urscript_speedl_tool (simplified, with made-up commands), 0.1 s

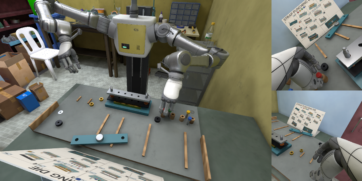R -327 365 644, 33 94 -9, -11 -6 -99, 31, tips 15 27 134, 26 75 135, 7 74 136, -11 43 71. L 144 450 424, 0 100 0, 35 0 94, 23, tips 15 -31 134, 26 -70 136, 7 -70 135, -10 -44 72. Base. Camera 517, 1 63 78, 100 -2 0

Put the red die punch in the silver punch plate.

right: speedl(in_tool([0.000, 0.000, 0.000, 0.00, 0.00, 0.00]), a=5)
right: rq_move(179)
right: set_thumb([0.000, 0.000, 0.000])
right: set_index([0.000, 0.000, 0.000])
right: set_middle([0.000, 0.000, 0.000])
right: set_ring([0.000, 0.000, 0.000])
left: speedl(in_tool([0.000, 0.000, 0.000, 0.00, 0.00, 0.00]), a=5)
left: rq_move(219)
left: set_thumb([0.005, -0.015, 0.000])
left: set_index([0.000, 0.022, 0.000])
left: set_middle([0.000, 0.016, 0.000])
left: set_ring([0.000, 0.000, 0.000])
set_base([0.000, 0.000, 0.00])
